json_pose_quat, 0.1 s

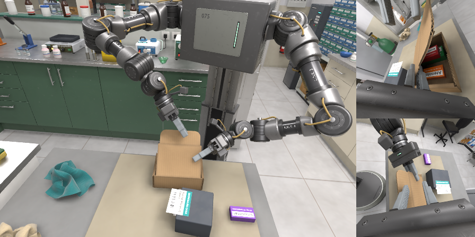R 469 30 211, 7 67 -74, 80 40 44, 35. L 481 93 120, 74 -55 -39, -59 -25 -76, 6. Camera 1036 288 682, -75 -38 -55, -47 88 4
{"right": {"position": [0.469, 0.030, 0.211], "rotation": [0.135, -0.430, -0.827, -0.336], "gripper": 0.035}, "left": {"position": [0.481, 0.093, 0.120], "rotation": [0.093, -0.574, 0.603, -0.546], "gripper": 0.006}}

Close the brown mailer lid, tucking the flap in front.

{"right": {"position": [0.457, 0.024, 0.197], "rotation": [0.134, -0.429, -0.826, -0.340]}, "left": {"position": [0.481, 0.092, 0.120], "rotation": [0.093, -0.574, 0.604, -0.545], "gripper": 0.004}}
